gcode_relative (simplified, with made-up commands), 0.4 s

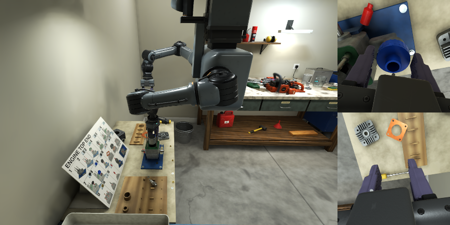R 400 -325 302, -1 26 -97, 100 0 -1, 46. L 341 -88 108, 0 0 -100, -43 -90 0, 62. Base. Camera 228 833 772, 1 -89 -46, -100 -2 0

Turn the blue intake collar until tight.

T2 G91 G1 X-0.4 Y0.5 Z-0.4 A0.1 B0.0 C6.7 S43.8
